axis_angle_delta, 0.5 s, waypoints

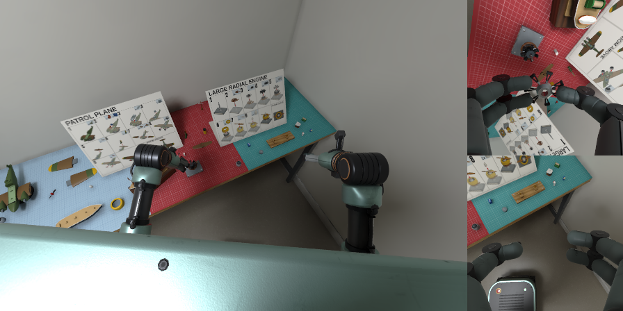R 459 -265 318, 60 -5 -80, 1 -100 8, 48, tips 0 -34 129, 12 32 130, -12 31 131. L 476 263 204, 48 4 -87, 48 82 30, 26, tips 0 21 129, 12 -22 130, -12 -22 130. Base. Camera 118 5 863, 51 4 -86, 8 -100 0

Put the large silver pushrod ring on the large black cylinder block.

right position: 0.1 0.0 0.0; gripper: 4.8; thumb: 0.0 0.0 0.0; index: 0.0 0.0 0.0; middle: 0.0 0.0 0.0
left position: 4.6 -1.7 -9.0; rotation: -0.04 1.00 0.01 24.7; gripper: 1.1; thumb: 0.0 -0.2 -0.1; index: 0.0 0.2 -0.1; middle: 0.0 0.2 -0.1
base: 0.0 0.0 0.0
